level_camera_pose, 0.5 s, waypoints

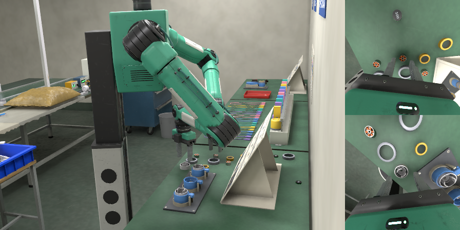R 24 626 1591, 0 100 1, 62 1 -78, 61. L 175 636 1701, -1 100 -1, 81 0 -58, 39. Base. Camera 684, -1 26 97, 100 5 0
R506656648500600501562501422061 L544659675499600499581500442039 B500500500

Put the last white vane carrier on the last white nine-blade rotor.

R506665649
